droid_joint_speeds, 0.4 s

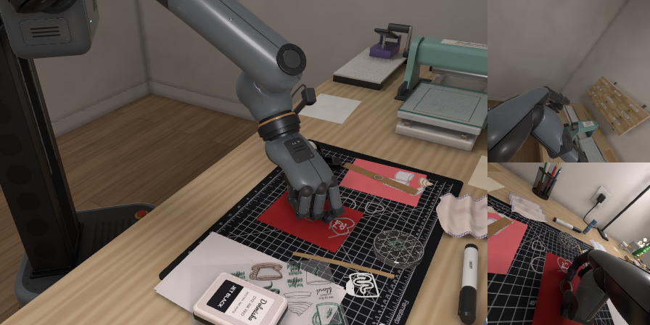R joints -62 133 15 77 -90 35 -93, 478 -625 5, 1 -2 -100, 35 -94 2, 8, tips 17 29 107, 25 61 109, 6 45 65, -13 42 58. L joints 80 63 -40 119 -129 74 -41, 556 -14 399, 51 -79 -34, -81 -57 9, 96, tips 17 13 122, 29 -106 124, 6 -107 125, -18 -107 121. Torso joints 524. Camera 276 -1144 445, 16 84 -52, 98 -20 -2

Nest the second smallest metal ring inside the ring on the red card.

[-0.02, 0.02, 0.01, -0.01, 0.01, -0.01, 0.00, 1.00, 0.000, 0.000, 0.000, 0.000, 0.000, 0.000, 0.000, 0.000, 0.000, 0.000, 0.000, 0.000, 0.00, 0.00, 0.00, 0.00, 0.00, 0.00, 0.00, 0.00, 0.000, 0.000, 0.000, 0.000, 0.000, 0.000, 0.000, 0.000, 0.000, 0.000, 0.000, 0.000, 0.000]
